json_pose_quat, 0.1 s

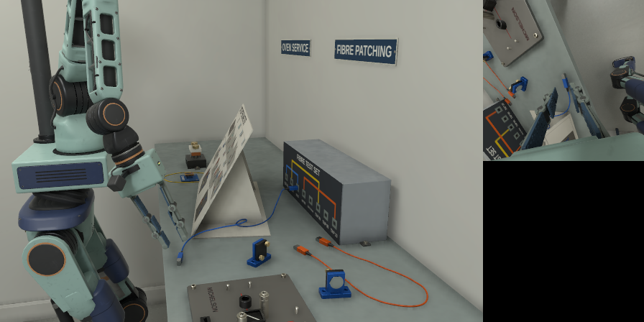R 244 -322 61, 40 -6 -92, -90 16 -40, 32. Base. Camera 226 -1198 460, 19 95 -27, 98 -20 -1
{"arm": {"position": [0.244, -0.322, 0.061], "rotation": [0.135, -0.630, 0.749, -0.156], "gripper": 0.032}, "base": [0.000, 0.000, 0.000]}

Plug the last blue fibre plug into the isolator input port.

{"arm": {"position": [0.249, -0.330, 0.072], "rotation": [0.082, -0.636, 0.761, -0.098]}}
